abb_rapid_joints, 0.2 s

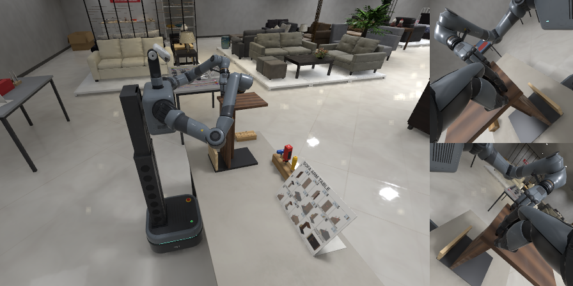R joints 54 48 -17 113 110 -94 -30, 470 -70 1239, 0 12 -99, -20 97 12, 10, tips 17 34 124, 25 60 125, 6 60 124, -14 61 121. L joints 55 66 -22 115 122 -86 -35, 463 115 1237, -1 -11 -99, 15 98 -11, 10, tips 17 -34 123, 25 -60 125, 6 -60 125, -14 -60 120. Torso joints 741. Base. Camera 111 -1286 1799, 17 81 -56, 98 -21 -1
T_ROB_R: MoveAbsJ [53.9,48.0,-16.8,113.0,110.1,-94.4,-29.6], vmax, fine, tool0;
T_ROB_R: g_MoveTo 10.3;
T_ROB_R: Set_thumb [17.4,33.7,124.4];
T_ROB_R: Set_index [24.7,60.5,124.6];
T_ROB_R: Set_middle [5.6,60.4,124.4];
T_ROB_R: Set_ring [-13.8,60.7,120.8];
T_ROB_L: MoveAbsJ [55.0,65.7,-22.2,114.8,122.3,-85.9,-34.9], vmax, fine, tool0;
T_ROB_L: g_MoveTo 9.5;
T_ROB_L: Set_thumb [17.4,-33.9,123.0];
T_ROB_L: Set_index [24.7,-60.1,124.6];
T_ROB_L: Set_middle [5.6,-59.8,124.6];
T_ROB_L: Set_ring [-13.8,-60.3,120.5];
Set_torso [740.5];
Set_base [0.0,0.0,0.0];

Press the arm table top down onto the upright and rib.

T_ROB_R: MoveAbsJ [53.0,48.1,-16.5,113.2,110.5,-94.3,-29.8], vmax, fine, tool0;
T_ROB_R: g_MoveTo 25.5;
T_ROB_R: Set_thumb [17.4,18.9,126.8];
T_ROB_R: Set_index [24.5,60.5,124.0];
T_ROB_R: Set_middle [5.6,60.6,124.5];
T_ROB_R: Set_ring [-14.1,61.2,120.9];
T_ROB_L: MoveAbsJ [54.3,65.7,-21.9,114.9,122.8,-85.8,-34.9], vmax, fine, tool0;
T_ROB_L: g_MoveTo 20.4;
T_ROB_L: Set_thumb [18.7,-23.5,125.5];
T_ROB_L: Set_index [24.3,-60.8,124.9];
T_ROB_L: Set_middle [5.6,-60.0,124.7];
T_ROB_L: Set_ring [-14.1,-60.2,120.5];
Set_torso [739.3];
